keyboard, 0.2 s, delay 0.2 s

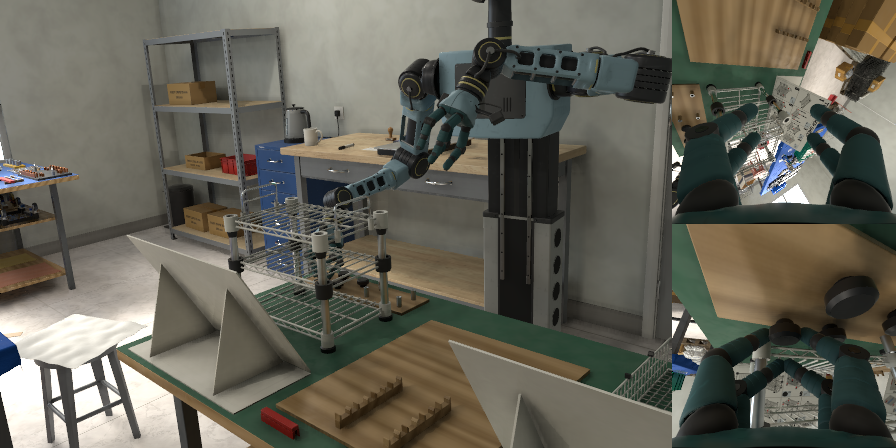R -85 580 1643, -28 77 -58, 90 0 -44, 26, tips 18 -20 130, 19 22 131, -19 5 126, -19 -5 126. L 184 209 1250, -55 79 -27, -40 -53 -75, 54, tips 18 35 131, 19 -35 131, -19 -35 131, -19 35 131. Base. Camera 627, -2 26 96, 100 7 0

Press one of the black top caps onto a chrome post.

R> r51 x14 thumb 0 4 -1 index 0 -7 -3 middle 0 -5 -2 ring 0 5 -3 L> x1
